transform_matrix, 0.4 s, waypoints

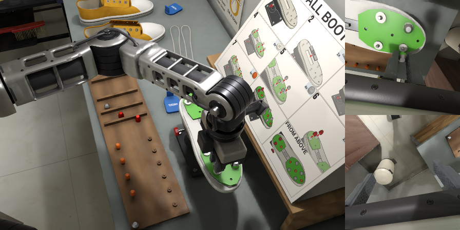R 321 -98 355, 0 0 -100, 0 100 0, 110. L 536 225 202, 0 0 -100, 39 -92 0, 16. Base. Camera 474 -176 873, -5 61 -79, 100 9 0
right matrix: -1.000 0.001 0.001 0.321 0.001 1.000 0.001 -0.098 -0.001 0.001 -1.000 0.355; gripper: 0.110
left matrix: 0.923 0.386 0.000 0.536 0.386 -0.923 0.001 0.225 0.001 -0.001 -1.000 0.202; gripper: 0.016
base: 0.000 0.000 0.000

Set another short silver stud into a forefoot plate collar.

right matrix: -1.000 0.001 0.000 0.321 0.001 1.000 0.002 -0.098 0.000 0.002 -1.000 0.355
left matrix: 0.924 0.382 0.000 0.538 0.382 -0.924 0.002 0.227 0.001 -0.002 -1.000 0.199; gripper: 0.000
